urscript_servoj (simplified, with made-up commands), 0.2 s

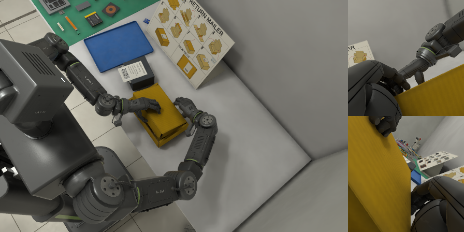R joints 43 21 -58 57 111 -58 -82, 521 -27 798, -7 38 -92, 9 92 38, 36, tips 12 14 104, 18 63 106, 3 63 105, -11 64 102, -23 66 92. L joints 32 41 -88 123 -36 -54 109, 393 -5 867, 35 -52 -78, -88 11 -47, 54, tips 12 -5 105, 18 -70 106, 4 -72 105, -10 -74 102, -23 -71 91. Torso joints 761. Base. Camera 121 -323 1934, 30 23 -93, 79 -60 11
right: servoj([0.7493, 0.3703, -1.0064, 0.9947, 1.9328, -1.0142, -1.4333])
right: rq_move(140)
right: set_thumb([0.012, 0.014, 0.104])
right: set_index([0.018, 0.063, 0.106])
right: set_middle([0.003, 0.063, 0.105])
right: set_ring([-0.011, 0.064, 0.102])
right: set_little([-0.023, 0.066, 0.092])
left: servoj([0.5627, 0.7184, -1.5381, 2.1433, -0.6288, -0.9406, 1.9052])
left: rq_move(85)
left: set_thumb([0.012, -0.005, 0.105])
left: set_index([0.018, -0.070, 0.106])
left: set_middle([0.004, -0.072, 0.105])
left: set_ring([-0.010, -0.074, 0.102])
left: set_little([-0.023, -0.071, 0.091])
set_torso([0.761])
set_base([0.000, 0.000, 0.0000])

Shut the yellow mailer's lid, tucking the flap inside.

right: servoj([0.7500, 0.3690, -1.0064, 0.9919, 1.9330, -1.0153, -1.4349])
right: rq_move(139)
right: set_middle([0.004, 0.063, 0.105])
left: servoj([0.5585, 0.7155, -1.5390, 2.1307, -0.6211, -0.9302, 1.9155])
left: rq_move(133)
left: set_thumb([0.013, -0.013, 0.105])
left: set_index([0.018, -0.068, 0.106])
left: set_middle([0.004, -0.071, 0.105])
left: set_ring([-0.011, -0.073, 0.102])
left: set_little([-0.023, -0.070, 0.092])
